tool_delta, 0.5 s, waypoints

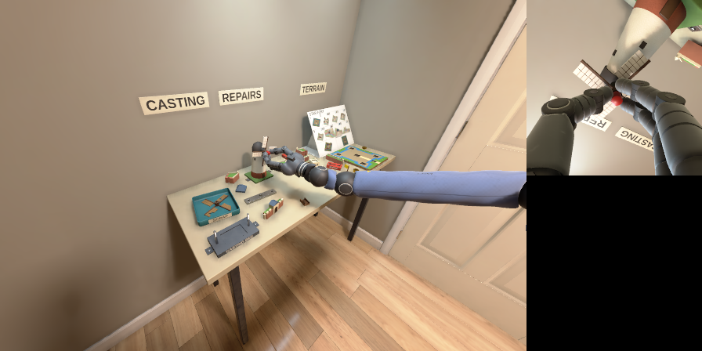R 34 348 752, -66 0 75, -66 48 -58, 6, tips 0 -13 177, 15 11 178, -15 19 179. Base. Head -1 31. Camera 508, 0 53 85, 100 0 0

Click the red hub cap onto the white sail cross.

R501500497500500500494t500516492i500489495m500487495 B500500500
